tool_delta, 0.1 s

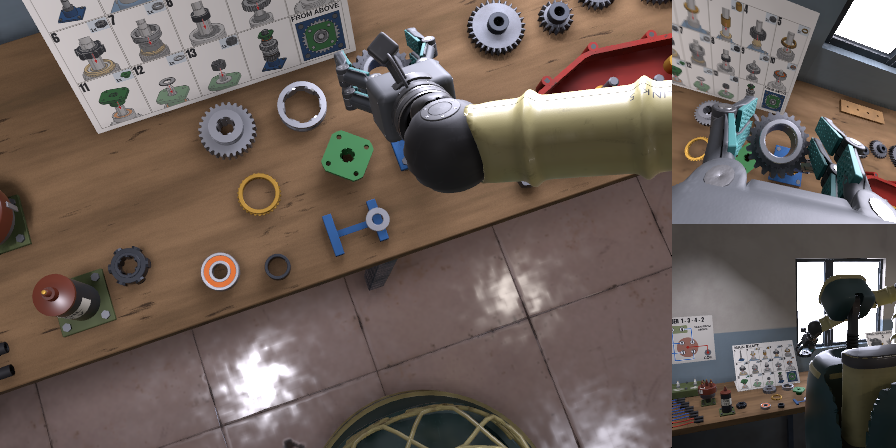R 49 812 358, -23 70 67, 94 0 33, 77. Base. Camera 1822, 0 98 20, 100 0 0

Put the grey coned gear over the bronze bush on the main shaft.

R501543483499500500490
